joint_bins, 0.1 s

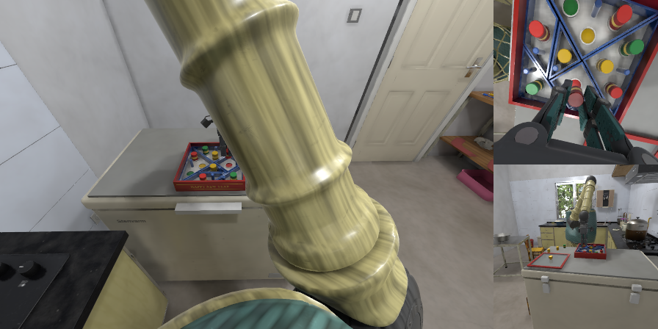R joints 150 -10 -31 118 34 -45 -96, 609 -411 958, 1 0 -100, 73 -69 0, 24. Torso joints 528. Base. Head -43 40. Camera 113 -58 1387, 57 -52 -64, -68 -74 0

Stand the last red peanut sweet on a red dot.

127 129 129 129 128 131 128 51 128 128 128 128 128 128
